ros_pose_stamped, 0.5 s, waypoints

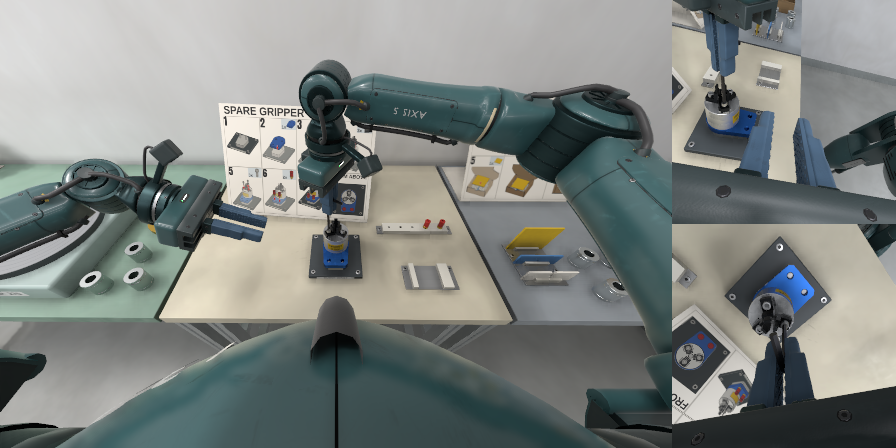R 437 14 1030, 0 0 -100, -87 50 0, 4. L 350 131 1062, -2 -92 -39, -100 2 0, 20. Base. Head 0 48. Camera 108 0 1342, 67 0 -74, 0 -100 0
right_pose: {position: {x: 0.4366, y: 0.0140, z: 1.0301}, orientation: {x: -0.500, y: 0.866, z: 0.002, w: 0.002}}
right_gripper: {position: 0.0044}
left_pose: {position: {x: 0.3504, y: 0.1311, z: 1.0623}, orientation: {x: 0.585, y: -0.595, z: 0.385, w: 0.394}}
left_gripper: {position: 0.0196}
base: {forward: 0.0000, left: 0.0000, turn_left: 0.000}
head: {pan: 0.002, tilt: 0.838}

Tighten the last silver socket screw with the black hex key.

right_pose: {position: {x: 0.4402, y: 0.0146, z: 1.0299}, orientation: {x: -0.900, y: 0.435, z: 0.002, w: 0.000}}
right_gripper: {position: 0.0000}
left_pose: {position: {x: 0.3505, y: 0.1308, z: 1.0622}, orientation: {x: 0.585, y: -0.595, z: 0.385, w: 0.394}}
head: {pan: 0.003, tilt: 0.838}
